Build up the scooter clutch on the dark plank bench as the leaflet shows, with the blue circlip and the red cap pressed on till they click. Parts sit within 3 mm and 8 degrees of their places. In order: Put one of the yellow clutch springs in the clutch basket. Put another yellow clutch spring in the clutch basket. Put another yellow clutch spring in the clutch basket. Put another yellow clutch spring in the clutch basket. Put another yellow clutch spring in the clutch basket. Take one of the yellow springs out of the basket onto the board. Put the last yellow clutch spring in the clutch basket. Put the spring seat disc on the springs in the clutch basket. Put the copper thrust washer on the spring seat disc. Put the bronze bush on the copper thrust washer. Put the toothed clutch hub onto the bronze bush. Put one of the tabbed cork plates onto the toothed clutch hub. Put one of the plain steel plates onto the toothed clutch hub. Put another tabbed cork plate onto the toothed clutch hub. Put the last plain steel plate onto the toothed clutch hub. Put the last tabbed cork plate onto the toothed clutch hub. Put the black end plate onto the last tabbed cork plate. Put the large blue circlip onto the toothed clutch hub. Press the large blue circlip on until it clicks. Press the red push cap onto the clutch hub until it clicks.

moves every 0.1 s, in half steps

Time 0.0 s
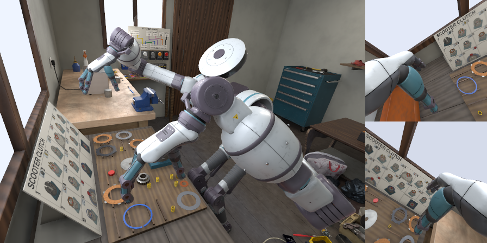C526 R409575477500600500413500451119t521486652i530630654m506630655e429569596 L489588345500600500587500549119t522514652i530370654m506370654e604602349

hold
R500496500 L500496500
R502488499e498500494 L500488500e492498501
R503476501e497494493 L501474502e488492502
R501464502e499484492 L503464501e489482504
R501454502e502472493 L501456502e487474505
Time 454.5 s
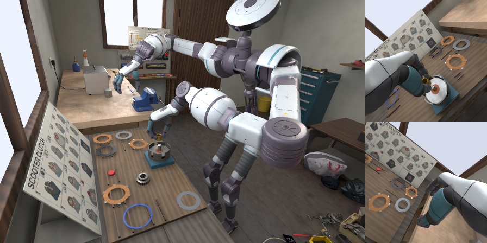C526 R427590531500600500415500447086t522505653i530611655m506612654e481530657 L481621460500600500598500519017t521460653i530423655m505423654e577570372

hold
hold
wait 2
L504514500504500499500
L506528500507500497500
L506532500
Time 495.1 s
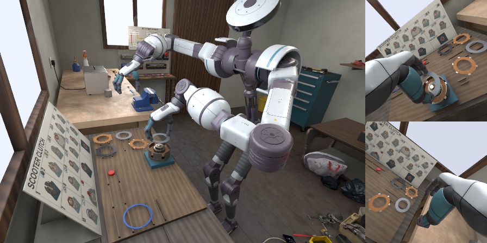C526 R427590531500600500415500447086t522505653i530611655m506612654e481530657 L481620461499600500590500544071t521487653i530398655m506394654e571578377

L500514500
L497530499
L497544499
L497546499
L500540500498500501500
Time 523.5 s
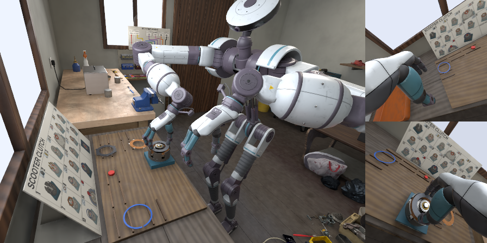C526 R483633457500600499410499456070t522513653i530602655m506605654e444542560 L521590381500600500585500553086t521495653i530389654m505389654e656546366

R501504502
R500508500
R500510500
R500512500e500500494
R500512500
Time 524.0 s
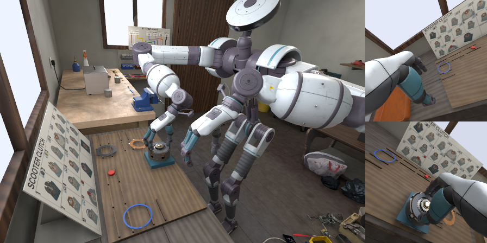C526 R483635457500600499410499456070t522513653i530601655m505605654e444542560 L521590381500600500585500553086t521495653i530389654m505389654e656546366

R500500500
hold
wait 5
Rt500509500i500494500
Rt500503500i500499500m500499500
Rt500498500i500504500m500501500
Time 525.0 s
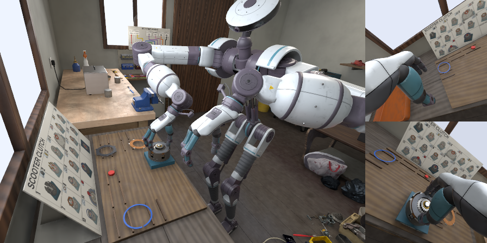C526 R483635457500600499410499456070t522513653i530601655m505605654e443542559 L521590381500600500585500553086t521495653i530389654m505389654e656546366

Rt500496500i500505500
Ri500505500
Rt500495500i500505500
hold
Rt500494499i500506499
Ri500507499
Rt499493499
Rt499493500i500507500
Rt499492500i500507500
hold
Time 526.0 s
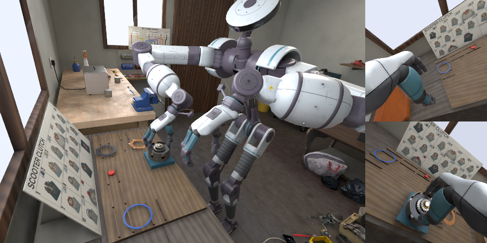C526 R483634457500600499410499456073t521512653i529604654m505606654e443542559 L521590381500600500585500553086t521495653i530389654m505389654e656546366

Rt499491500i500508500
hold
Ri500509500
Rt500490500
hold
R500502500i501509500m500499500
R498488501t500486499i501513499m500503500
R497468503t500482499i501516499m500505500
R478464521502494499500t500488499i500509499
R452472548502486499500t500502500i500497500
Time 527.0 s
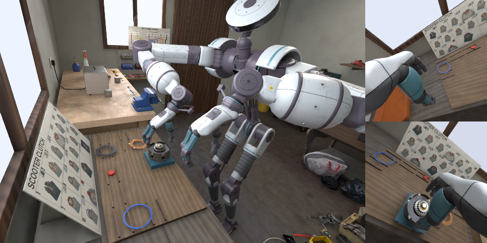C526 R481630458500600500411500455098t521496652i530619654m505610654e443538563 L521590381500600500585500553086t521495653i530389654m505389654e656546366

R430490571500482500500t500508501i500493501
R423502580500480500500i500494501
R421508581500480500500
R423508578499480498500e526486638
R427508574499482498500t500501500
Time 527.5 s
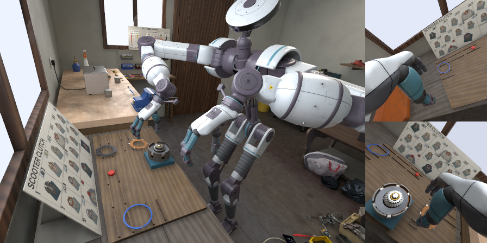C526 R462630477500600501420500440087t522504653i530611655m505611654e446535596 L521590381500600500585500553086t521495653i530389654m505389654e656546366

R433506566498484501500
R449508553500488500500
R465504537500492500500
R479500518500496500500
R491500505500498500500
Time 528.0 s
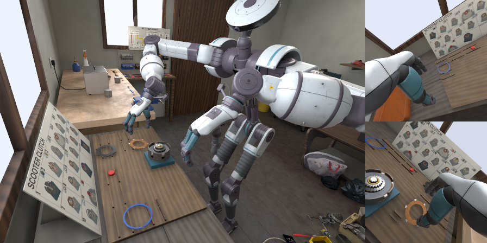C526 R450631489499600500426500433086t522505653i530611655m505611654e452534615 L521590381500600500585500553086t521495653i530389654m505389654e656546366

hold
hold
hold
hold
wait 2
R503516501499498503500
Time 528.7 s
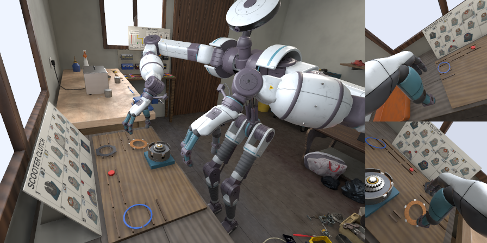C526 R450631489499600500426500432086t522505653i530611655m505611654e452534615 L521590381500600500585500553086t521495653i530389654m505389654e656546366

R504534505496498506500e501518502
R505556509495496508500
R505564509493494511500
R505570507
R501560502497498503500
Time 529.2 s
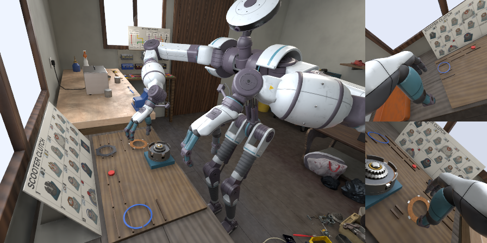C526 R451644491493600497429493430086t522505653i530611655m505611654e452542615 L521590381500600500585500553086t521495653i530389654m505389654e656546366

R497544499
R497530499
hold
R500504500
hold
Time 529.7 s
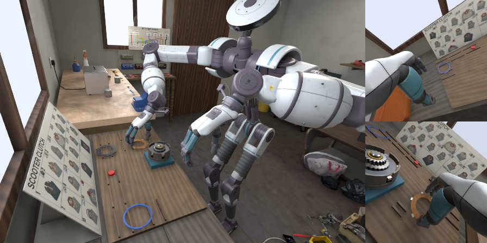C526 R451650490493600496429492430086t522505653i530611655m505611654e452546614 L521590381500600500585500553086t521495653i530389654m505389654e656546366

hold
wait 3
R500504500
R500508500
R498512501
R498512501
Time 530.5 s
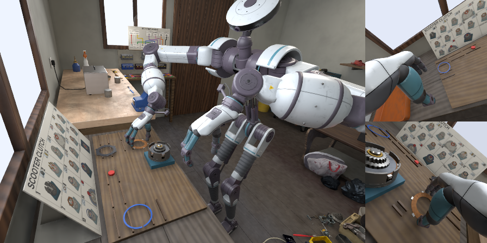C526 R451652490493600496429492430086t522505653i530611655m505611654e452547614 L521590381500600500585500553086t521495653i530389654m505389654e656546366

R497512499
R499512498
R501498502
R501498502m501501501
hold
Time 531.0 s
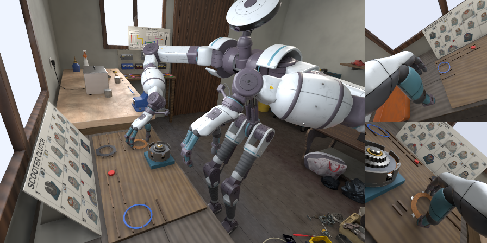C526 R451652490493600496429492430086t521504653i530611655m506611654e452548614 L521590381500600500585500553086t521495653i530389654m505389654e656546366

hold
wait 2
Rt500503500i500497500m500497500
Rt500506500i500494500m500493500
R500502500t500509500i500491500m500490500
Rt500505500i500495500m500495500
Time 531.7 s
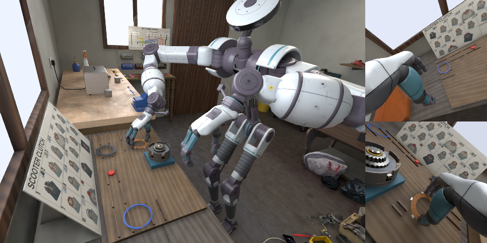C526 R450652490493600496429492430076t521509653i530606655m506606655e452548614 L521590381500600500585500553086t521495653i530389654m505389654e656546366

Rt500499500i500495500m500495500
Rt500504500i500499500m500498499
R500502500t500509500i500496500m500496499
Rt501515500i500493500m500495499
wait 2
R500494500t501514499
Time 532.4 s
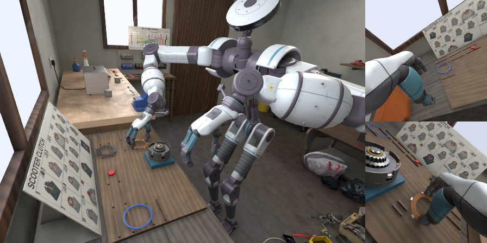C526 R451652490493600496429492430073t521510654i530601655m506606655e452548614 L521590381500600500585500553086t521495653i530389654m505389654e656546366

R500484500
R500472500
R500464500
R502452499
R503444497
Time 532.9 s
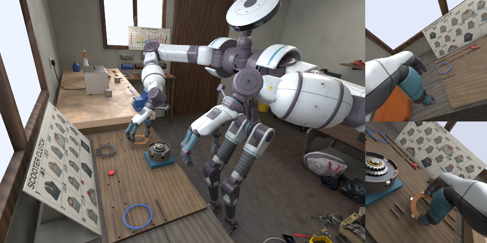C526 R451644490493600496429492430073t522510653i530602655m506606655e452545616 L521590381500600500585500553086t521495653i530389654m505389654e656546366

R512438487500504500500e496468491
R524440474501508497500
R541450455501512497500
R556462438503516497500
R567472428503520497500e463492386
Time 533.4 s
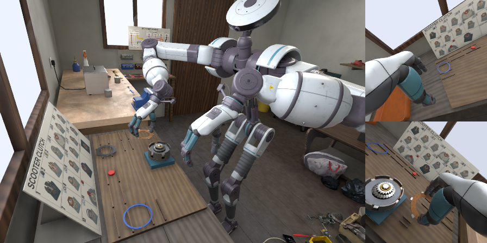C526 R460631481495600497422494437073t522510653i530602655m506606655e449539607 L521590381500600500585500553086t521495653i530389654m505389654e656546366

R570472425502520495500
R572470424502520495500
R573470426503520497500
R568470430503520497500
R558474438503516497500e497494384
